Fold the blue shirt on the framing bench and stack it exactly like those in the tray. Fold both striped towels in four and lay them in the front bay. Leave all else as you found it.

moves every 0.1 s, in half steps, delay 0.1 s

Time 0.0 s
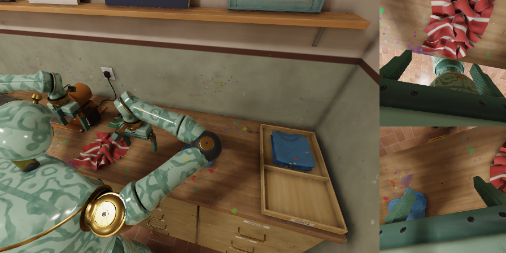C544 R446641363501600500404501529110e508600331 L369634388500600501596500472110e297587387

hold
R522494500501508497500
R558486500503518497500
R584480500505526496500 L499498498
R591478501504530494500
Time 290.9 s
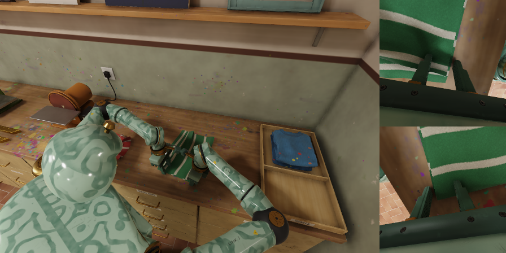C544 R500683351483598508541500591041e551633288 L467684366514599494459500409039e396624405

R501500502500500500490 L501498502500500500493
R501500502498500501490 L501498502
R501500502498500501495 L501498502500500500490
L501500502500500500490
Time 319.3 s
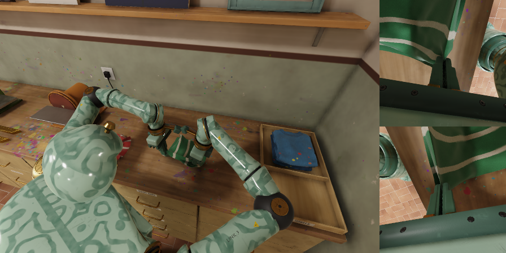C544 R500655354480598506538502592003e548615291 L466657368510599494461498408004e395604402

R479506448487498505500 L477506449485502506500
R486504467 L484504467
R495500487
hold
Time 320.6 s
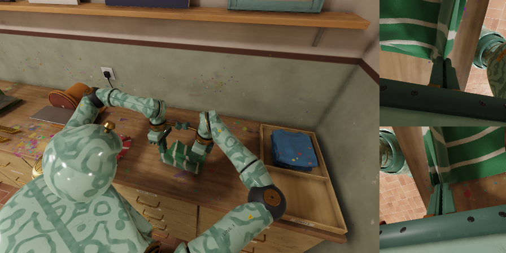C544 R501655359477597497533511594003e545615296 L467656373508599486463490408003e394605403

R517516547496500502500 L515516546496500502500
R518518544496500500500 L516516545496500502500
R518516544496498500500 L516514543496500502500
R518518544 L516516543496500500500
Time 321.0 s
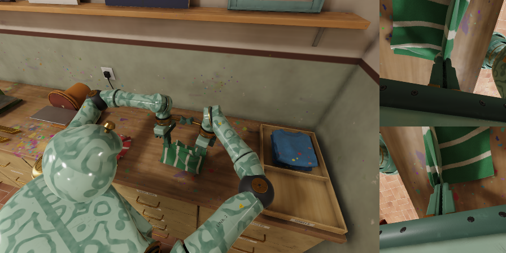C544 R505658369476597494533514593003e540614303 L470660382506598483463486408003e395609403

R516528543496498502500 L515526541496500500500
R514540540494500500500 L515536541494502502500
R516546539494498500500 L514540540494502502500
R515546537494498500500 L515540537494502502500
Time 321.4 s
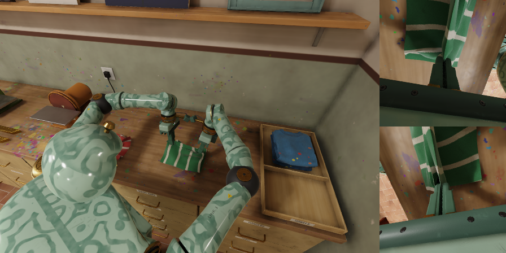C544 R508663377474596491532518593003e533616311 L473665390505598479463483409003e398614404

R511540528 L510534529494500502500
R508534518496500500500 L506530519496500502500
R506530515496498502500 L503526514496500502500
R505528513496498502500 L503524512496500502500
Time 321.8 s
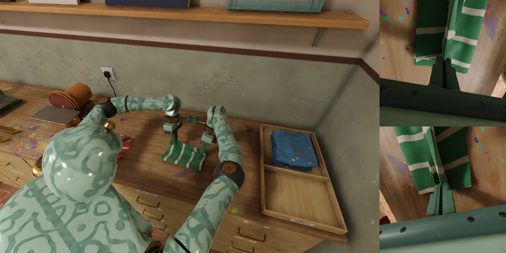C544 R510672383473595486531522593003e526620318 L475673397503597475463478410003e401620404

R503520507 L501516508
hold
R501498497499500498500
hold
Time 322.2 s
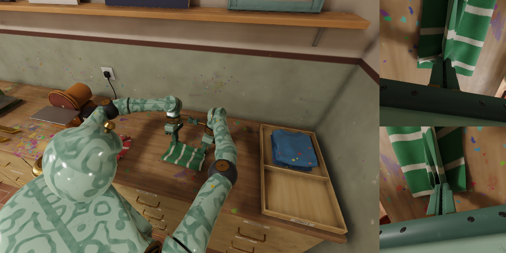C544 R510676385472595485530523593003e521622321 L476676398503596473463476410003e403622404

hold
R501508502 L501506502
R501516502497500499500 L502514504498502501500
R503520503 L502518504
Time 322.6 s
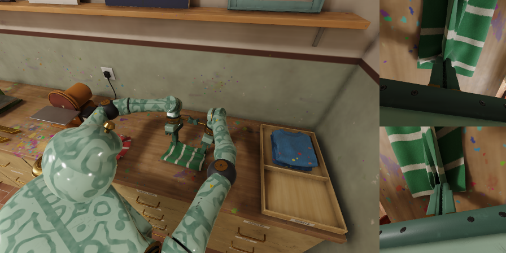C544 R510676385472595485530524592003e520623321 L476677399502596473463476410003e403622404

R502518504498498501510 L500518504498500501510
R502510504498498501506 L500510504498500501505
R502502504500500500503 L502502504500500500504
R502498504
